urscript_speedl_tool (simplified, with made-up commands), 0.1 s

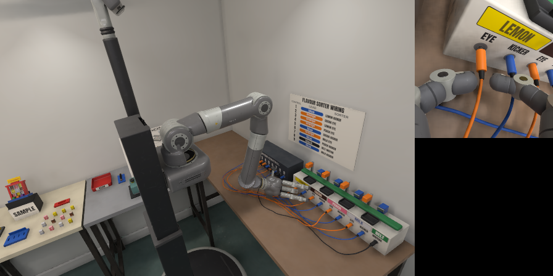R 354 846 913, 89 44 8, 31 -47 -82, 13, tips 0 -20 158, 30 109 168, 0 17 161, -30 109 170. Base. Camera 882, -6 45 89, 99 14 0

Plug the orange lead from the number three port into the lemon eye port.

speedl(in_tool([0.000, 0.000, 0.000, 0.00, 0.00, 0.00]), a=5)
rq_move(233)
set_thumb([0.000, 0.000, 0.000])
set_index([0.000, 0.039, -0.035])
set_middle([0.000, 0.000, 0.000])
set_ring([0.000, 0.091, -0.078])
set_base([0.000, 0.000, 0.00])
